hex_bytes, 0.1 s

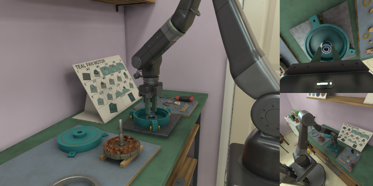R 41 337 875, 0 100 0, 66 0 75, 34. Base. Camera 403, -1 28 96, 100 3 0

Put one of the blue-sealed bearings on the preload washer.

800800800800800800FF8800800800
